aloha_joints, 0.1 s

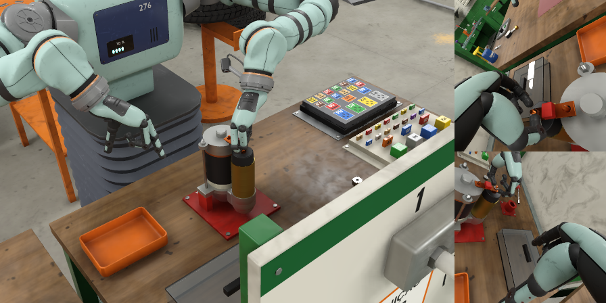R joints 57 74 -29 120 112 -88 42, 454 -213 260, 0 0 -100, 76 65 0, 60, tips 13 -11 103, 13 88 104, 5 37 63. L joints 81 44 -64 102 94 -71 39, 490 -3 185, 0 0 -100, -55 83 0, 6, tips 14 -26 90, 15 -53 92, 6 -36 60. Torso joints 278. Base. Camera 1133 -520 795, -64 48 -60, 62 79 -3
[1.416, 0.764, -1.109, 1.783, 1.644, -1.236, 0.686, 0.07, 0.014, -0.026, 0.090, 0.015, -0.053, 0.092, 0.006, -0.036, 0.060, 0.993, 1.296, -0.498, 2.090, 1.948, -1.532, 0.732, 0.75, 0.013, -0.011, 0.103, 0.013, 0.088, 0.104, 0.005, 0.037, 0.063, 0.278, 0.000, 0.000, 0.000]

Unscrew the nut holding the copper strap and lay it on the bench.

[1.399, 0.757, -1.086, 1.747, 1.729, -1.230, 0.509, 0.08, 0.014, -0.026, 0.090, 0.015, -0.053, 0.092, 0.006, -0.036, 0.062, 0.994, 1.295, -0.498, 2.090, 1.948, -1.533, 0.732, 0.74, 0.013, -0.010, 0.103, 0.013, 0.089, 0.104, 0.005, 0.037, 0.062, 0.278, 0.000, 0.000, 0.000]
